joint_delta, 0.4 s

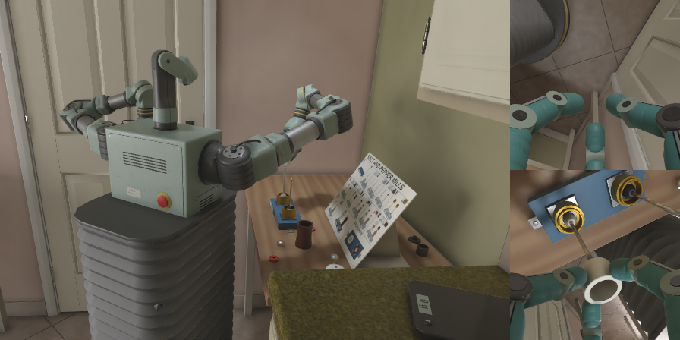R joints 112 33 -103 78 -99 130 17, 481 -195 216, -37 12 -92, -88 29 39, 28, tips 0 -17 144, 23 9 146, -23 9 146. L joints 94 73 -65 137 -120 139 104, 300 327 186, 0 0 -100, 1 100 0, 23, tips 0 20 147, 17 -10 147, -17 -10 147. Torso joints 296. Base. Camera -746 -647 605, 85 41 -33, 44 -89 4

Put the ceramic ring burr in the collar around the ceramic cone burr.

R445515514531494442543485t500501500i488499496m512499496 L500500500500500500500501t500501500i500500501m500500500 B500500500
